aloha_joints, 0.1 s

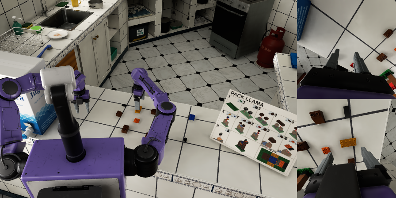R joints 88 28 93 53 -57 -110 -11, 656 -238 72, 0 0 -100, 95 -31 0, 90. L joints 132 14 45 88 113 79 30, 526 80 142, 0 0 -100, 9 -100 0, 45. Torso joints 782. Base. Camera -506 -215 1084, 76 -5 -65, -5 -100 2
[2.303, 0.252, 0.785, 1.544, 1.973, 1.381, 0.522, 0.48, 1.534, 0.482, 1.626, 0.924, -0.997, -1.928, -0.193, 0.96, 0.782, 0.000, 0.000, 0.000]

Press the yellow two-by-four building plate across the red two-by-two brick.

[2.302, 0.252, 0.785, 1.544, 1.973, 1.381, 0.521, 0.48, 1.534, 0.480, 1.626, 0.922, -0.997, -1.928, -0.193, 0.96, 0.782, 0.000, 0.000, 0.001]
